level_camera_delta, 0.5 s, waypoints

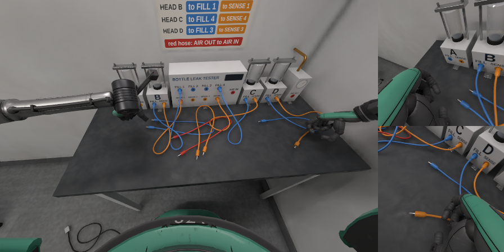R 528 447 305, -17 92 -36, -41 27 87, 13, tips 18 27 106, 17 67 107, 6 44 74, -10 40 66, -21 39 59. L -192 373 351, 15 96 22, 82 0 -57, 14, tips 17 -27 107, 17 -67 108, 6 -44 74, -10 -40 66, -21 -39 59. Base. Head 0 47. Camera 1352, 0 78 63, 100 0 0

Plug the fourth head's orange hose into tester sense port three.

R467525507522467523499t500500500i500500500m500500499r500500500l500500499 L500500500500500500501t500501500i500500500m500500500r500500500l500500500 B500500500
